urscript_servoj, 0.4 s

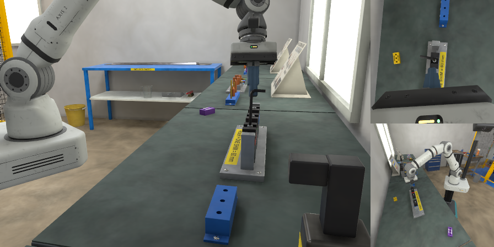R joints 43 35 82 -22 66 104, 452 -466 180, -25 -24 -94, -69 72 0, 0. Torso joints 499. Base. Camera -192 -951 323, 63 73 -27, 75 -66 -2
servoj([0.7429, 0.6177, 1.4242, -0.3924, 1.1555, 1.8076])
rq_move(255)
set_torso([0.499])
set_base([0.000, 0.000, 0.0000])

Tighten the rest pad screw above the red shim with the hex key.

servoj([0.8682, 0.5954, 1.3965, -0.0165, 1.1553, 1.3634])
